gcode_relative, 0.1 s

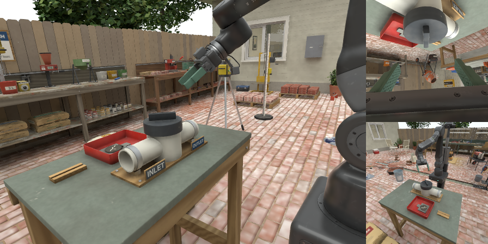R 540 32 253, 47 61 -64, -79 61 0, 100. Base. Camera 71 542 332, 66 -69 -29, -73 -68 -5

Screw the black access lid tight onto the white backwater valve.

M2
